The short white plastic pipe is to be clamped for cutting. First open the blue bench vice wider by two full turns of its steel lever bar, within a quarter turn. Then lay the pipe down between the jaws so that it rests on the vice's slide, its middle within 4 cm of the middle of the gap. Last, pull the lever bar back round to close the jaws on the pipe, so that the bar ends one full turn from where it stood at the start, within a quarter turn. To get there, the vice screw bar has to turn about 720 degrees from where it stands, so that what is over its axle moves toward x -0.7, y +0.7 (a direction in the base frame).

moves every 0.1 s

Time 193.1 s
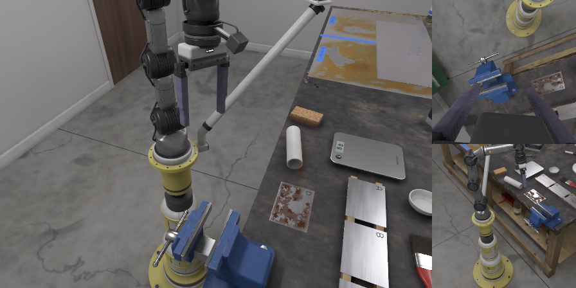C541 R494585372499599486577510563080e461542443

R500500500500500500460
R497507499502498497460
R493519498506494492460
R489531497508490486460
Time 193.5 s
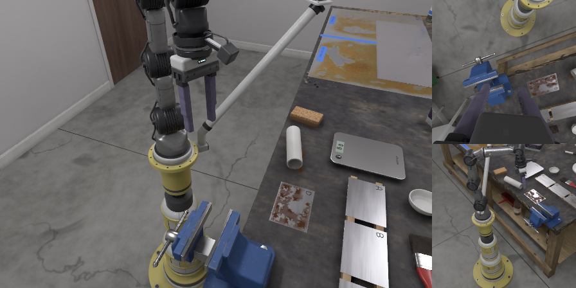C541 R492591371508599492573500568040e461543443

R486540496507487479460
R484543494501487475467
R484542492494488474500
R485539491488490476500
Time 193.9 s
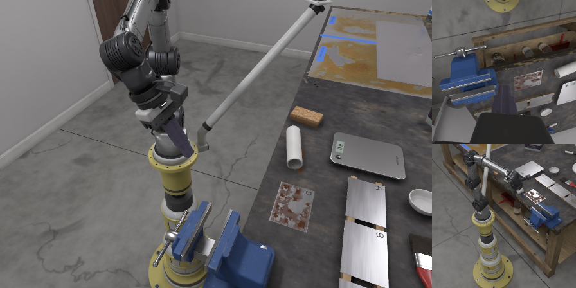C541 R485610368545589496554476581000e462543443

R485537490483492478500
R485534489478494481500
R485532489475495484500
R485530490473497487500
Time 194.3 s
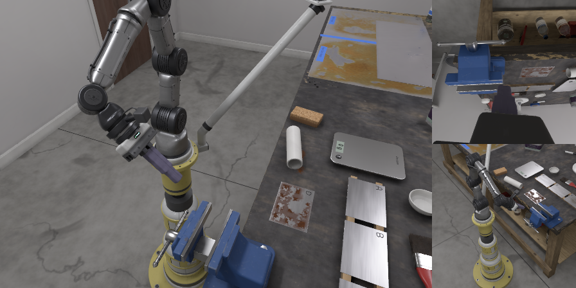C541 R479623364567570477543488589000e461545438

R485529490472498490500
R486526490473500493500
R488522492476501496500
R492514495483500498500
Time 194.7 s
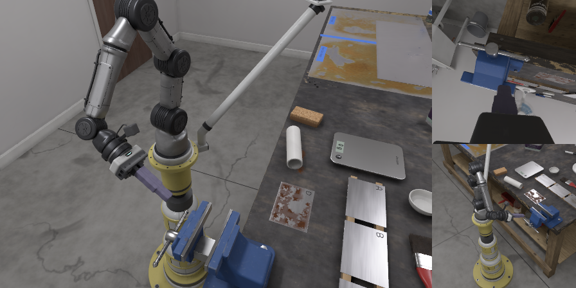C541 R473634360575547454543518588000e454551429

R497505498
R500501499498500501500
hold
hold
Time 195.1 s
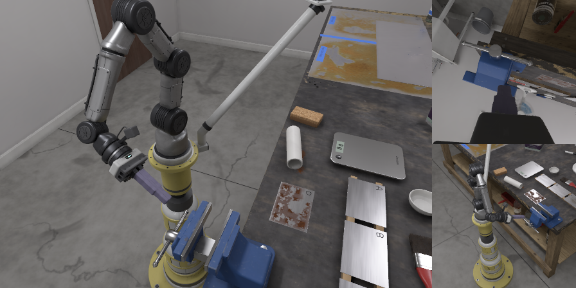C541 R472636359575544451543524587000e452552427

R505503499
R514510495501499500500
R520516494
R521520495
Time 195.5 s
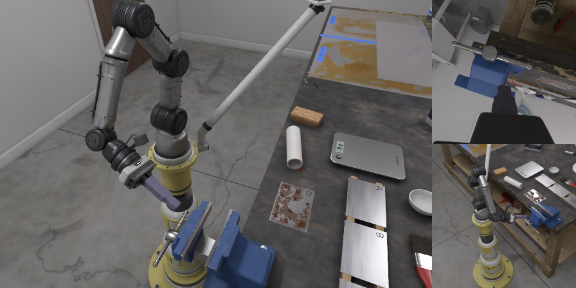C541 R479641357576544452542523588000e452553424

R517521499
R510520505500499500500
R505518508
R503517507
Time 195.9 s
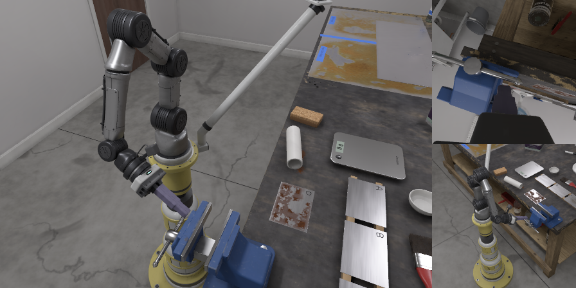C541 R483650359576544452542523588000e451557419

R501521504
R500527502
R497534495
R493538486
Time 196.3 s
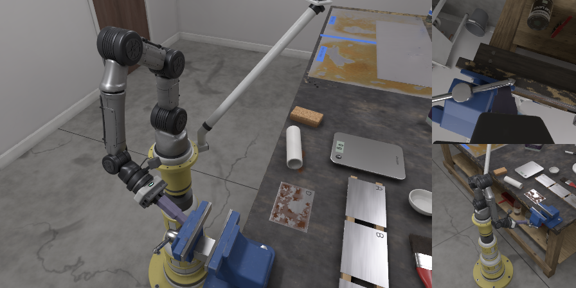C541 R482661358576543452542524588000e446564411

R489535476
R485527468
R482512461
R481499459500501500500
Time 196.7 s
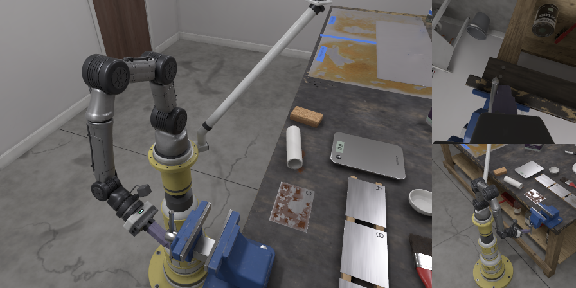C541 R476670344577544453541523588000e440574397

R482485461
R483473464
R488462473
R493455484
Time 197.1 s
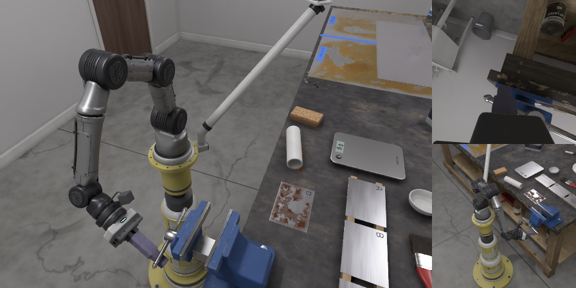C541 R471658333576544453541522588000e440570396

R499452497
R505453510
R510458521
R514467531
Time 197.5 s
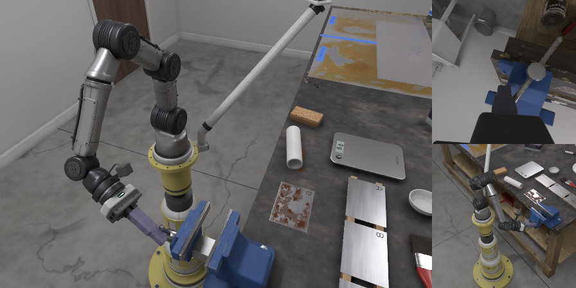C541 R473641339576544452542523588000e446559408

R516482539
R517497542
R516512540
R515525537
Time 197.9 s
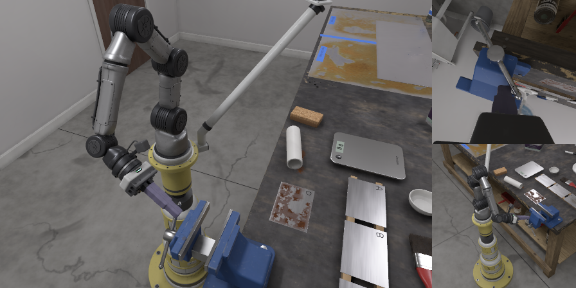C541 R480642355576543451543524587000e452555422

R511535528
R506542518
R501546505
R496546493
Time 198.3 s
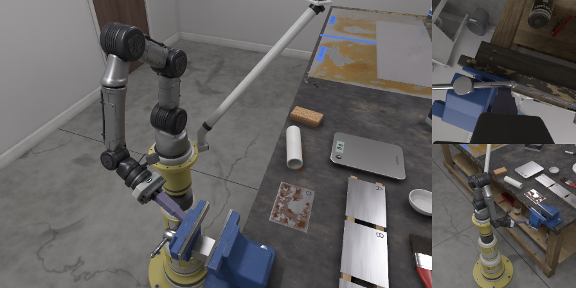C541 R481659359576543451542524587000e447562414

R490540481
R486533471
R483521463
R481507459
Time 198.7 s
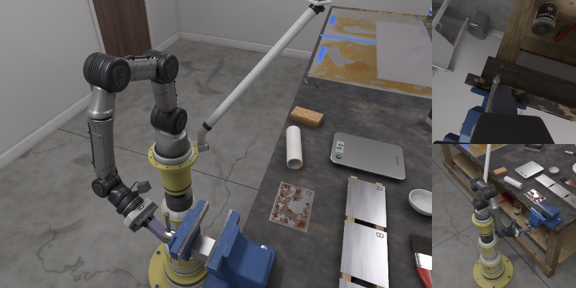C541 R477670349577543452542523588000e440574399

R481492460
R482479462
R486467469
R491459478
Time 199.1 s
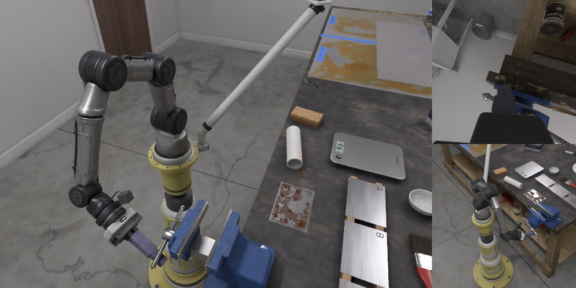C541 R470662335576544453541523588000e439572396

R496454491
R502454504
R507457516
R512464527
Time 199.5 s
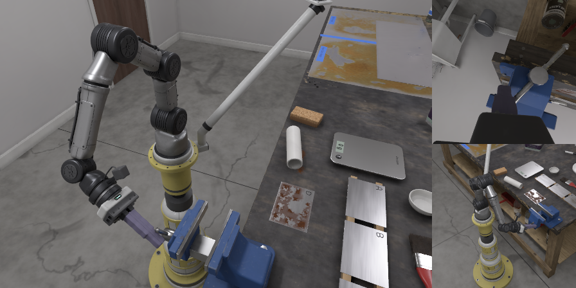C541 R471643338576544452542523588000e445561408

R515477535
R517491540
R516507540
R515519538
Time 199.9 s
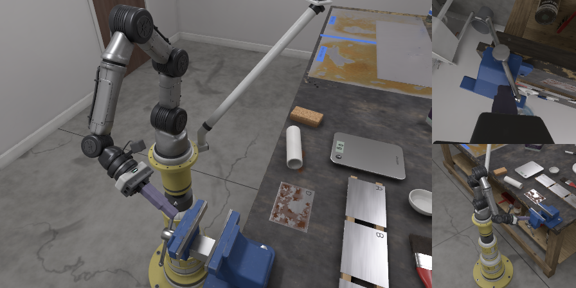C541 R477640352576544451543524587000e452555422

R512527530
R508529520
R503522511
R501511505
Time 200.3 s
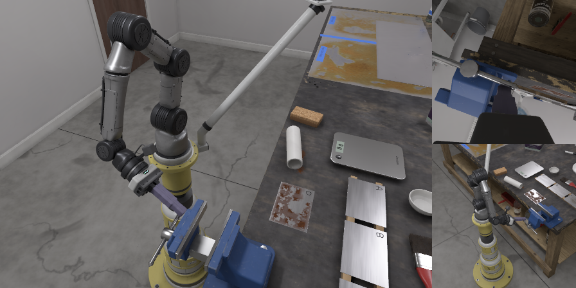C541 R480651361576543452542523588000e450559421

hold
hold
R496491500
R492480501501500501500
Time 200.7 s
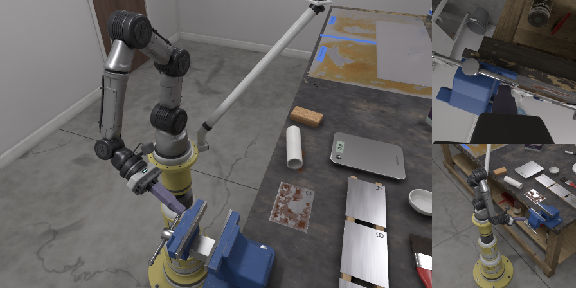C541 R479648361576544452542523588000e450558421

R490471503502500504500
R493467507503500508540
R501465515505498511540
R512467524506494513540
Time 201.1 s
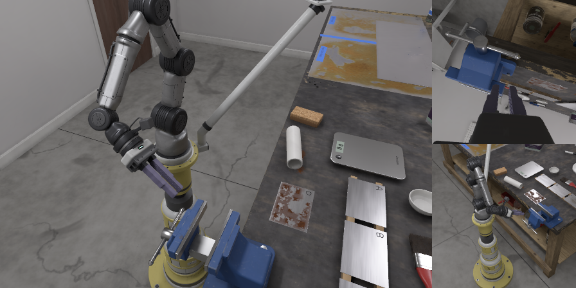C541 R477635365571554455538523589016e460550437

R527481528505487514540
R539496529504480513535
R543504529502475513500
R542506528501473513500
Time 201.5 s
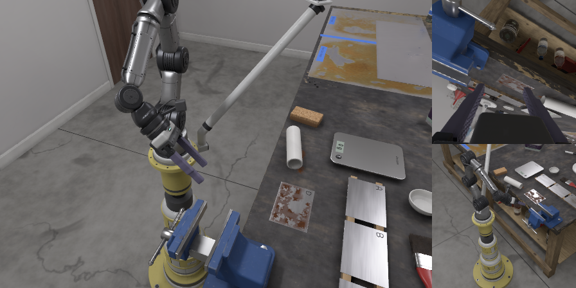C541 R495632379566573481502524597065e465548452

R540506527499473512500
R538506526498473511500
R538506525497473511500
R538506524495473511500
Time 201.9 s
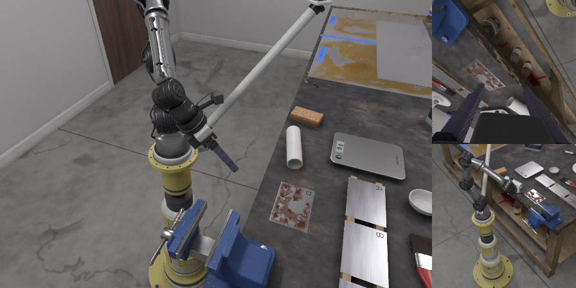C541 R511634391554584502459524588065e460547452

R538505524493473510500
R540505524493473509500
R542506524491474509500
R543508525490474508500
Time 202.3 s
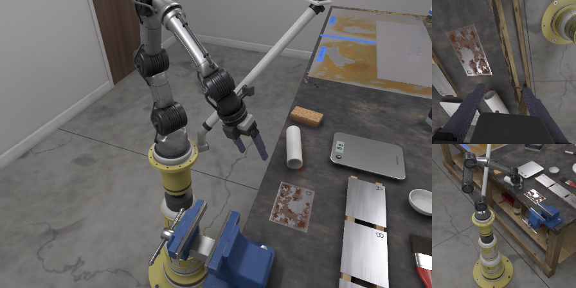C541 R529636401538592509425525561065e460546444

R543508525489476506500
R543509524488478505500
R542510524488481503500
R540511523489484502500
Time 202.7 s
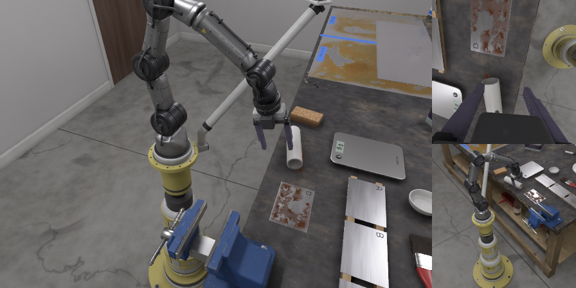C541 R545640411529596503409527533065e469546438

R534511519490487501500
R527510515492490500500
R516506509496495499500
hold
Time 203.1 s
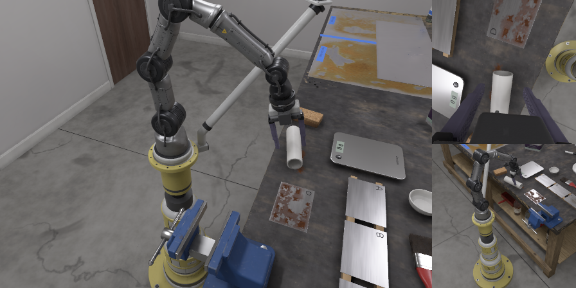C541 R557643418529596495406529516065e477547437

hold
R499500500500500500500
hold
hold
R505513500
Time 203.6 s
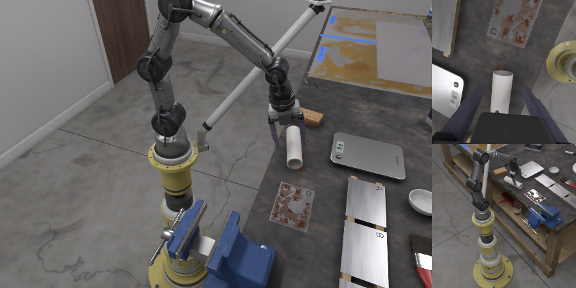C541 R557643418529596495406529515065e477547437

R510527500500501500500
R511533500
R510531499
R507525499
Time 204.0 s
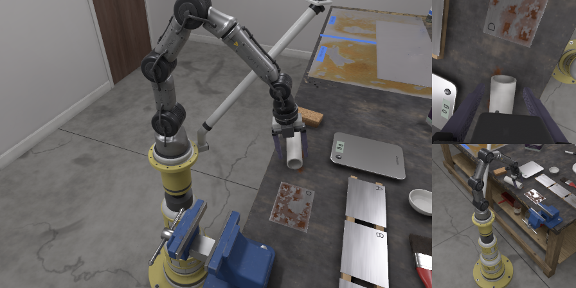C541 R561655417529596495406529516065e488551434

R505517499
R502509499
hold
R500500500
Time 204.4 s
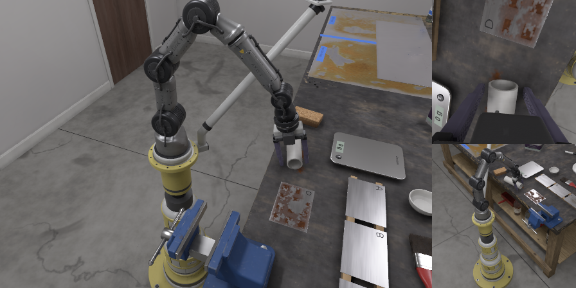C541 R562661417529596495406529516065e491553434

R500500500500500500460
R500500500500500500460
R500500500500500500460
R500500500500500500490
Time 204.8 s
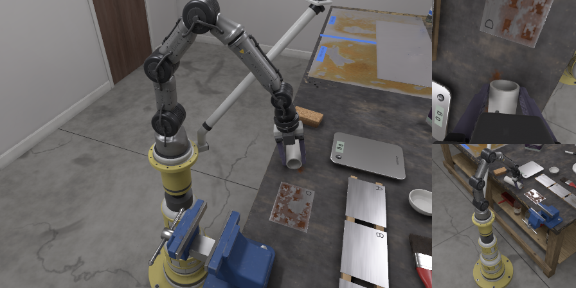C541 R562661417529596495406529516048e491553434

R500500500500500500490
R500500500500500500490
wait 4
R499489499
R497477495
R491469487500501500500
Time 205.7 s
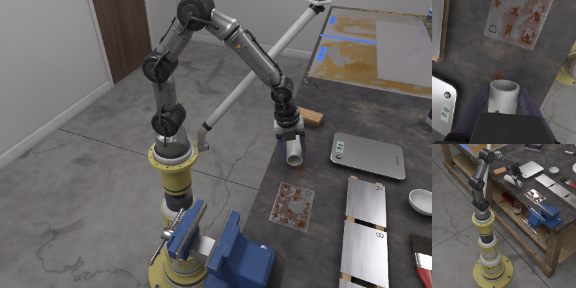C541 R562656416529596495406529516048e488551434

R483466478500502500500
R479464472500503500500
R476465470
R474468467500502500500
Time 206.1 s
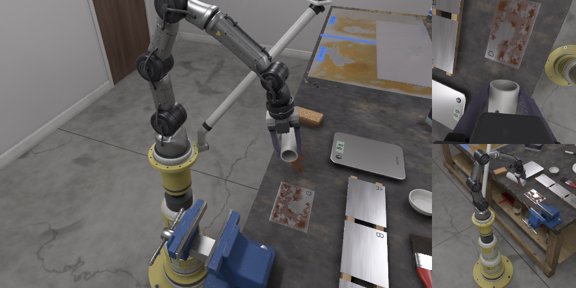C541 R552639403529596494406529519048e476547435

R473473464500503500500
R472478462500503500500
R470483461500503500500
R469488460500503501500
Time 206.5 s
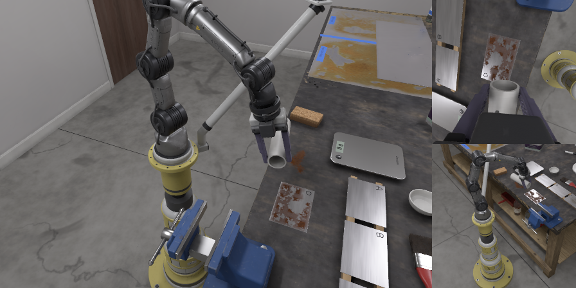C541 R539630386529595494407530523048e469546435

R468492458499503501500
R468493458499503500500
R468494458500503500500
R469494458
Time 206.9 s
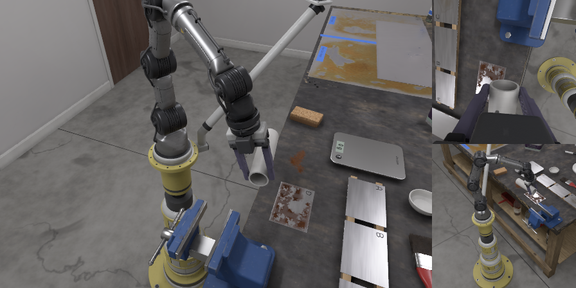C541 R525627367529595492408530527048e469546432

R468494458500502501500
R468493459500503501500
R468493459500503501500
R468495458500503500500
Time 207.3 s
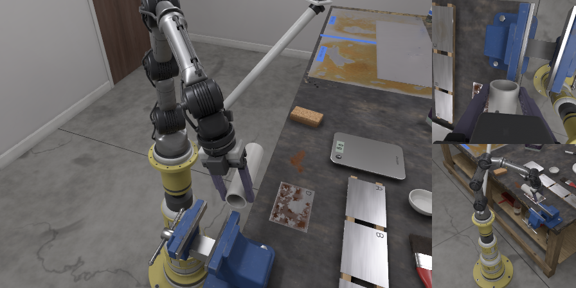C541 R510624349528596491409529530048e469547423

R469496458499503500500
R470499460499503500500
R471501462
R472503464500502500500
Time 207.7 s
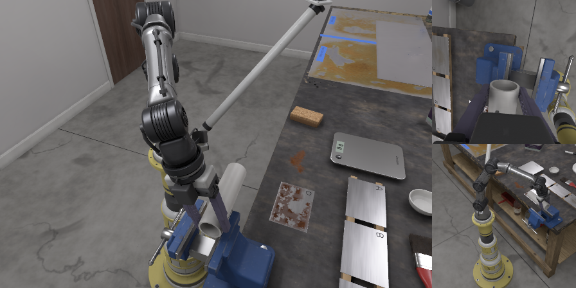C541 R499623333528596490410530533048e468550410

R473504465500503500500
R477505470
R482505476
R490503487
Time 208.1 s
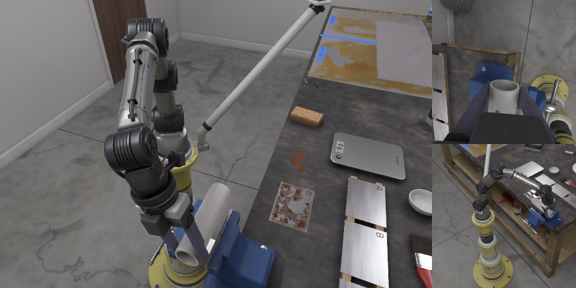C541 R488626319528596490411530535048e466555398

R497501496500501501500
hold
hold
R500511500500500499500
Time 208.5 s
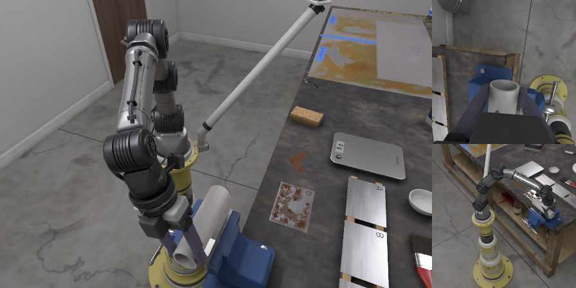C541 R488626319527596489411529536048e466555398

R500522500
R500526501
R500526501
R500525501
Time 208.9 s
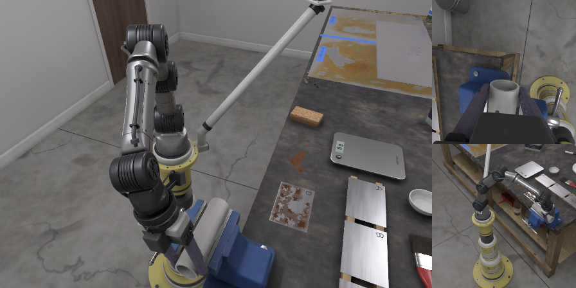C541 R488636319527596489411530536048e466557396

R500523500
R500518500
R500513500
R500507500
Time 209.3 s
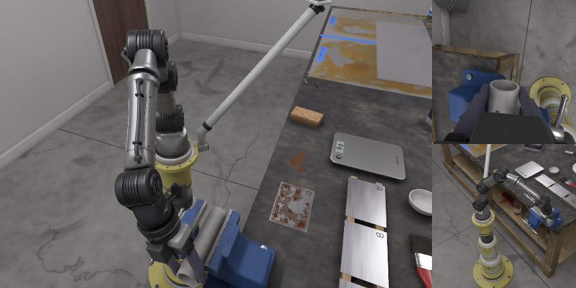C541 R488645319527596489412530536048e466559394

R500503500500500500517
R500501500
hold
hold
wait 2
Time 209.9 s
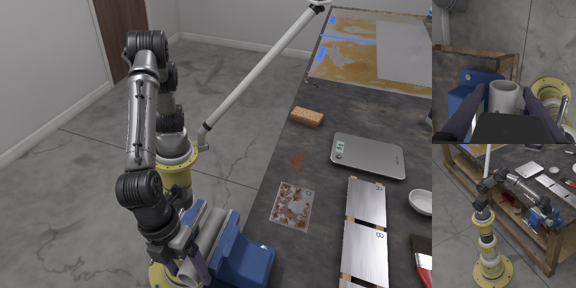C541 R488646319528596489412530536065e466559393

R495493494
R489485490500499499500
R485481494501498493500
R482480501502497487500
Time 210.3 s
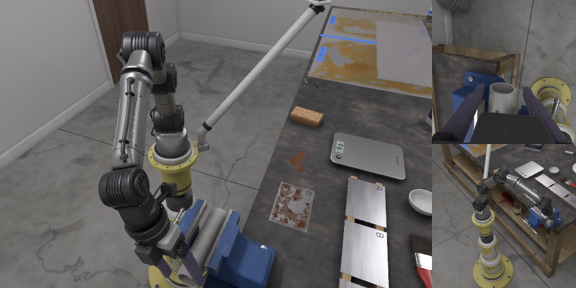C541 R485641316530595489412531535065e463559392

R480481509501497484500
R480483516499498483460
R481489520497499484460
R483495522495500484460
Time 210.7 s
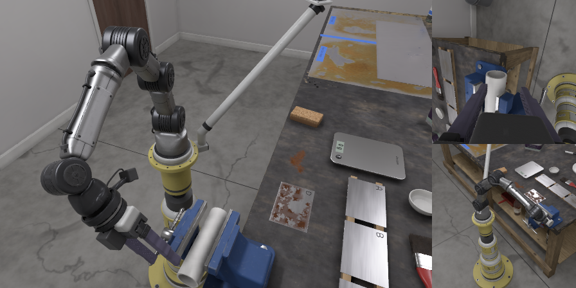C541 R475633322554583490422554531048e454557396

R486502523494501484460
R488506523493502485466
R490509523492503487500
R491509522491504487500
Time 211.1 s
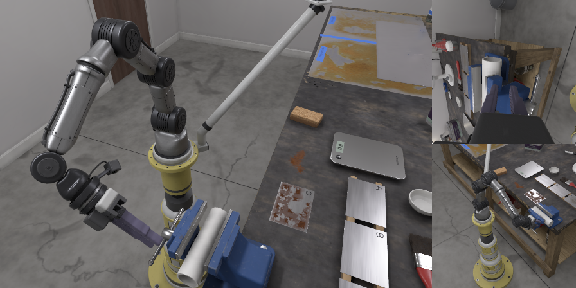C541 R470635331570569482436572527018e448556403

R491509520490504488500
R492508517491504491500
R495504510495503495500
hold
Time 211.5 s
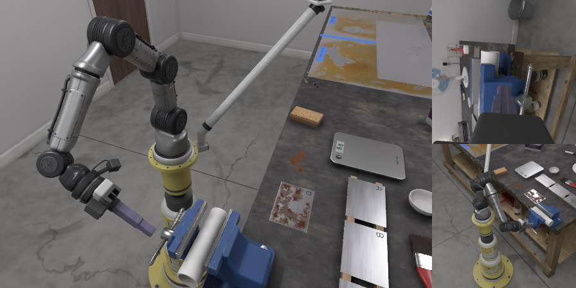C541 R466638339579553468451585520000e444557408

hold
R500500500500499500500
R500501500
hold
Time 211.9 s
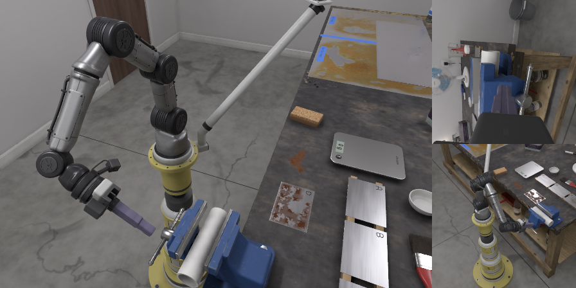C541 R466638340579553468451585520000e443557407

R502501499
R507508495
R511515490
R508519488
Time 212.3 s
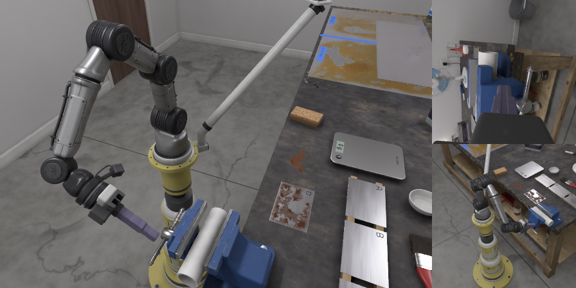C541 R469642337579553468451585520000e444559405

R503520488
R499519490
R497518493
R498519495
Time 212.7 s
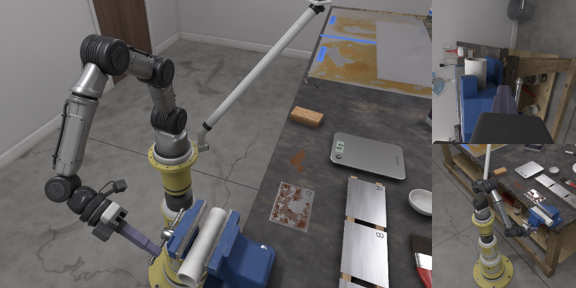C541 R469650333579553469451585520000e441564398

R499523497
R501533503500501501500
R504540510
R509539522
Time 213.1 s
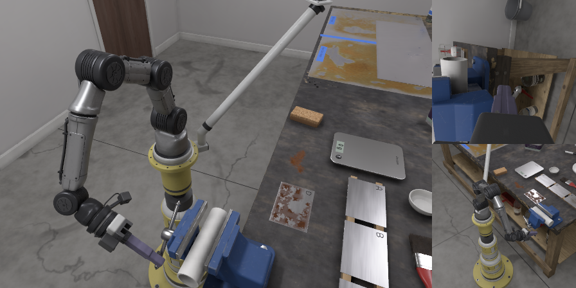C541 R470662334579552468452585519000e439570392

R513531532
R516518540
R518504543
R518490543
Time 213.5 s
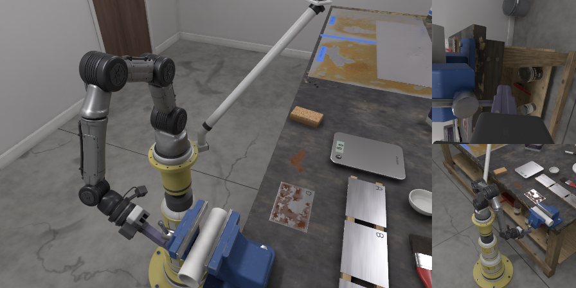C541 R476670348578553466451585519000e440570397

R518478540
R514466530
R510459519
R504455504
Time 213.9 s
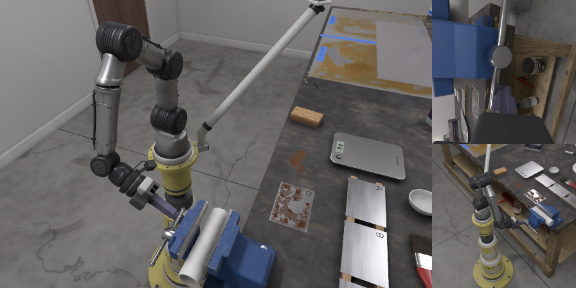C541 R480659360578553467451585520000e448559412

R499454492
R493460479
R489469468
R485481461
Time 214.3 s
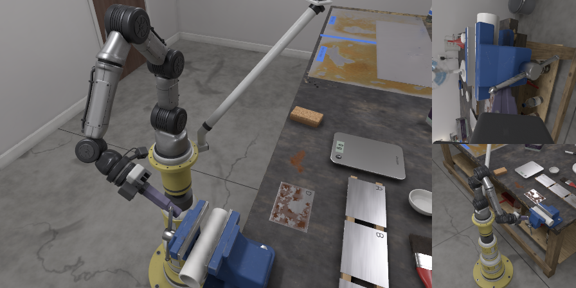C541 R478642352578554468450584521000e450554417

R484492458
R484507458
R485519462
R489527473
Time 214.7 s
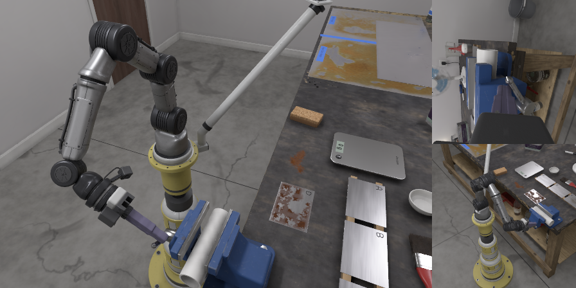C541 R472644336579553469451585520000e445560403

R493527485
R496517493
hold
hold
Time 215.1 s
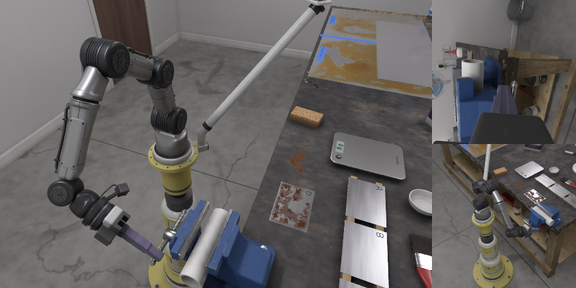C541 R470651332579553468451585520000e442564397

hold
R498492504
R495482507
R493476507501501504500
